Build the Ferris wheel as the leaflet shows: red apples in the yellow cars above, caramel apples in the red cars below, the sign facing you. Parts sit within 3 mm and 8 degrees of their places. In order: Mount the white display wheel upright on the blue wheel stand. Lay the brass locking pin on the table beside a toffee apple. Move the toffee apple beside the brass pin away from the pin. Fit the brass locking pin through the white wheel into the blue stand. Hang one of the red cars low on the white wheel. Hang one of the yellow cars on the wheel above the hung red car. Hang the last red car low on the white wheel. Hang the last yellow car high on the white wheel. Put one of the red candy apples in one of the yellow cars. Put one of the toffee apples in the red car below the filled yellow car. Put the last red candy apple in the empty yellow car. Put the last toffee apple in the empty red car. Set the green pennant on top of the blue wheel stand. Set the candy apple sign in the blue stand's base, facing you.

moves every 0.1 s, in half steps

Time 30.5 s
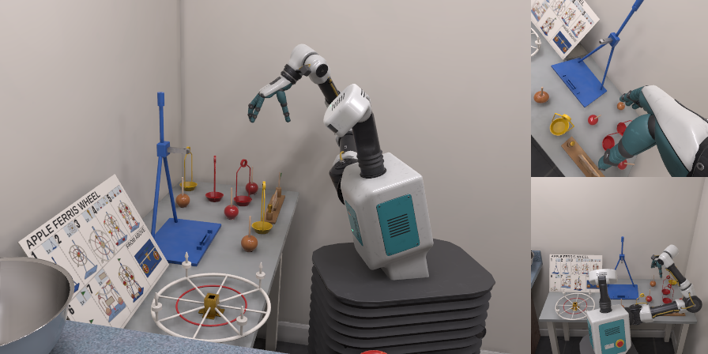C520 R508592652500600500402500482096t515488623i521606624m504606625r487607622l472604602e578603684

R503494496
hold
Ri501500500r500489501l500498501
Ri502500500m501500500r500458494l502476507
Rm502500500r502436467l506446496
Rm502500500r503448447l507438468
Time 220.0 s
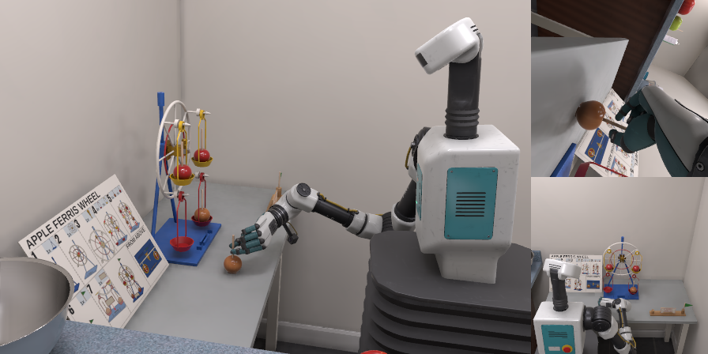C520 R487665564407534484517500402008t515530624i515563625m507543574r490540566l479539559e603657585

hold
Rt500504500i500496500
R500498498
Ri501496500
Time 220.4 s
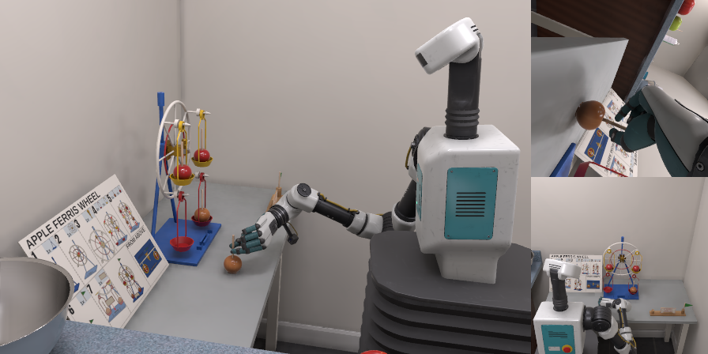C520 R487665564407534484517500402004t515533624i516560625m507543574r490540566l479539559e603657585

Rt500503500i501496500
Ri501496500
Rt500503500i500496500
Rt500503500i500496500
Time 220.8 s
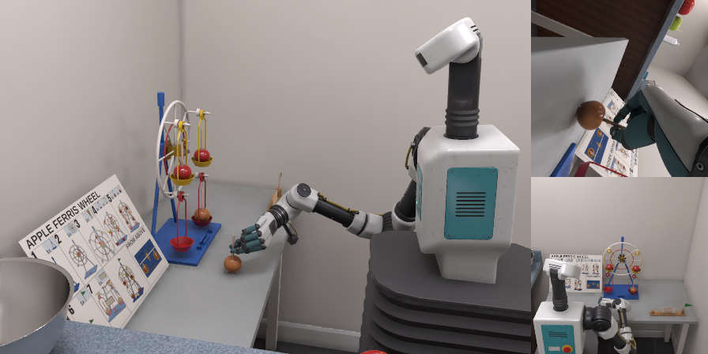C520 R487665564407534484517500402000t515536624i516556625m507543574r490540566l479539559e603657585

Ri500495500
Rt499500500i500498499
Rt500504498i501494497m500500498r500500498l500500499
Rt501505498m500500497r500500497l500500497
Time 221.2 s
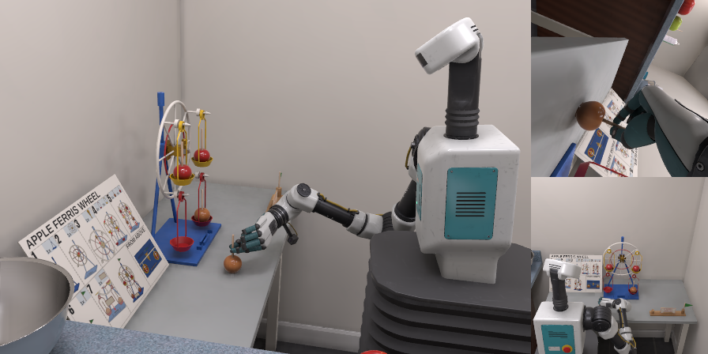C520 R487665564407534484517500402000t515536624i516554625m507543574r490540566l479539559e603657585

Rt501507498m500500497
Ri501496499m500500497r500500497
Rm500500497r500500497l501501498
Ri501495499m500500497l501501498
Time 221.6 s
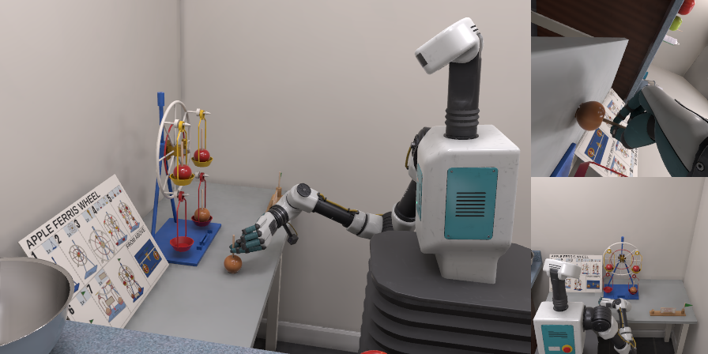C520 R487665564407534484517500402000t515537624i517554625m507543570r490540562l479540556e603657585

hold
Rt500505499m500501498r500501498l500500498
hold
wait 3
R500476498
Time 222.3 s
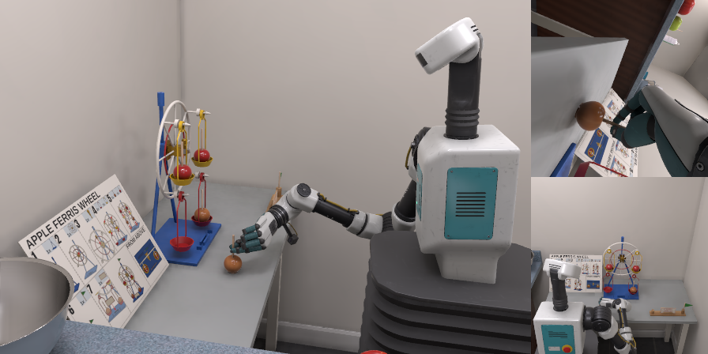C520 R487665564407534484517500402000t515537624i517554626m507544567r490541559l479540553e603657585

R496452501500502500500
R471436511500512500500
R446434524500526500500
R420440535500538500500
